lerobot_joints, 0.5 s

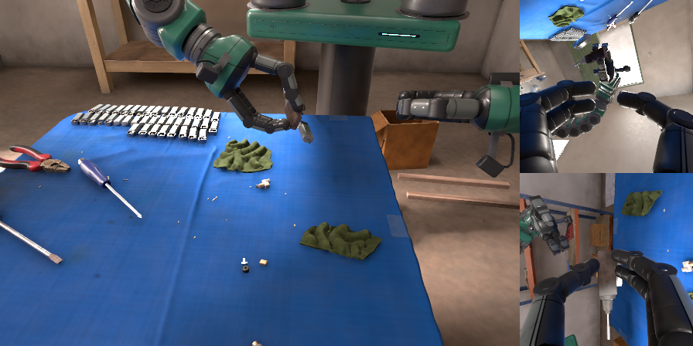R joints 10 19 -5 19 73 23 35, 716 9 843, 7 85 -52, 20 -53 -83, 14, tips 0 -17 145, 12 14 145, -12 16 146. L joints 9 26 12 11 62 37 118, 725 157 879, -1 -99 -10, 93 -5 37, 23, tips 0 21 129, 12 -19 130, -12 -20 130. Camera 1211 144 1088, -77 -29 -57, -33 94 -2
{"right_j1.pos": 10.2, "right_j2.pos": 19.3, "right_j3.pos": -5.0, "right_j4.pos": 19.2, "right_j5.pos": 72.5, "right_j6.pos": 23.2, "right_j7.pos": 34.8, "right_grip.pos": 11, "right_thumb_x.pos": 0.0, "right_thumb_y.pos": -16.6, "right_thumb_z.pos": 144.6, "right_index_x.pos": 11.5, "right_index_y.pos": 13.7, "right_index_z.pos": 145.4, "right_middle_x.pos": -11.5, "right_middle_y.pos": 16.3, "right_middle_z.pos": 146.5, "left_j1.pos": 8.6, "left_j2.pos": 26.1, "left_j3.pos": 11.6, "left_j4.pos": 11.4, "left_j5.pos": 62.1, "left_j6.pos": 36.6, "left_j7.pos": 118.3, "left_grip.pos": 18, "left_thumb_x.pos": 0.0, "left_thumb_y.pos": 20.7, "left_thumb_z.pos": 129.4, "left_index_x.pos": 11.5, "left_index_y.pos": -19.1, "left_index_z.pos": 130.3, "left_middle_x.pos": -11.5, "left_middle_y.pos": -19.7, "left_middle_z.pos": 130.4}

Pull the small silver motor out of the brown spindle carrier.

{"right_j1.pos": 3.5, "right_j2.pos": 15.7, "right_j3.pos": -7.9, "right_j4.pos": 22.7, "right_j5.pos": 74.7, "right_j6.pos": 15.9, "right_j7.pos": 31.2, "right_grip.pos": 0, "right_thumb_x.pos": 0.0, "right_thumb_y.pos": 9.5, "right_thumb_z.pos": 131.5, "right_index_x.pos": 11.5, "right_index_y.pos": -5.0, "right_index_z.pos": 136.8, "right_middle_x.pos": -11.5, "right_middle_y.pos": -7.8, "right_middle_z.pos": 135.3, "left_j1.pos": 6.6, "left_j2.pos": 26.1, "left_j3.pos": 13.1, "left_j4.pos": 11.3, "left_j5.pos": 61.2, "left_j6.pos": 36.7, "left_j7.pos": 97.0, "left_grip.pos": 18, "left_thumb_x.pos": 0.0, "left_thumb_y.pos": 21.1, "left_thumb_z.pos": 129.9, "left_index_x.pos": 11.5, "left_index_y.pos": -19.8, "left_index_z.pos": 130.2, "left_middle_x.pos": -11.5, "left_middle_y.pos": -19.9, "left_middle_z.pos": 130.3}
